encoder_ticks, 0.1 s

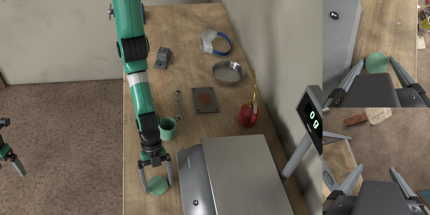R joints -14 40 14 0 -55 14, 383 -105 102, 0 0 -100, 0 -100 0, 80. L joints 32 4 41 0 -17 0, 267 366 15, 40 25 -88, 53 -85 0, 80. Torso joints 602. Base. Camera 725 500 971, -64 -17 -75, -26 97 0
1890,2507,2212,2048,1425,2206,80,2412,2096,2517,2049,1851,2047,80,602,0,0,2048

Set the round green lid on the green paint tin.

1890,2507,2212,2048,1425,2206,80,2412,2096,2517,2049,1851,2047,40,602,0,0,2048
